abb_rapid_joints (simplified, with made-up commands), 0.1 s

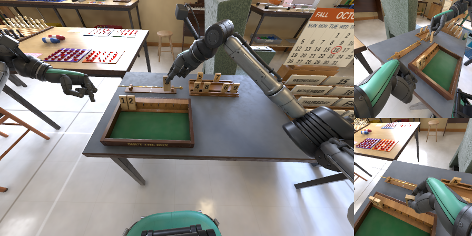R joints 81 31 -48 93 65 -76 68, 629 -15 126, -18 62 -76, 97 -4 -26, 0, tips 15 37 124, 16 59 126, 7 45 63, -10 43 56, -22 42 51. L joints 68 42 -21 66 97 -102 -10, 573 272 84, -53 -48 -70, -75 65 13, 0, tips 21 -44 81, 18 -48 125, 6 -43 74, -10 -40 66, -22 -39 60. Torso joints 114. Base. Head -5 33. Camera 221 -8 386, 63 -7 -78, -8 -100 3
T_ROB_R: MoveAbsJ [80.8,30.5,-48.4,93.1,65.1,-75.6,67.7], v10, fine, tool0;
T_ROB_R: g_MoveTo 0.0;
T_ROB_R: Set_thumb [14.8,36.8,124.3];
T_ROB_R: Set_index [16.3,58.8,125.5];
T_ROB_R: Set_middle [6.7,44.8,63.1];
T_ROB_R: Set_ring [-10.2,43.2,55.5];
T_ROB_R: Set_little [-22.2,42.0,51.1];
T_ROB_L: MoveAbsJ [67.8,41.9,-20.5,65.8,96.8,-101.7,-9.9], v10, fine, tool0;
T_ROB_L: g_MoveTo 0.0;
T_ROB_L: Set_thumb [21.0,-44.0,80.5];
T_ROB_L: Set_index [17.5,-48.1,124.7];
T_ROB_L: Set_middle [6.2,-43.2,74.3];
T_ROB_L: Set_ring [-9.6,-40.3,66.1];
T_ROB_L: Set_little [-22.0,-38.5,59.8];
Set_torso [114.4];
Set_base [0.0,0.0,0.0];
Set_head [-4.9,32.9];

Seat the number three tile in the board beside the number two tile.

T_ROB_R: MoveAbsJ [81.6,24.7,-50.9,93.8,62.2,-77.6,74.2], v400, fine, tool0;
T_ROB_R: Set_thumb [15.8,47.6,120.3];
T_ROB_R: Set_index [17.5,48.4,121.2];
T_ROB_R: Set_middle [6.7,44.8,63.0];
T_ROB_R: Set_ring [-10.5,42.6,55.7];
T_ROB_R: Set_little [-21.5,41.2,51.1];
T_ROB_L: Set_thumb [21.4,-44.3,80.6];
T_ROB_L: Set_index [17.1,-48.1,124.2];
T_ROB_L: Set_middle [6.2,-43.2,74.2];
T_ROB_L: Set_ring [-9.6,-40.4,66.0];
T_ROB_L: Set_little [-22.0,-38.6,59.7];
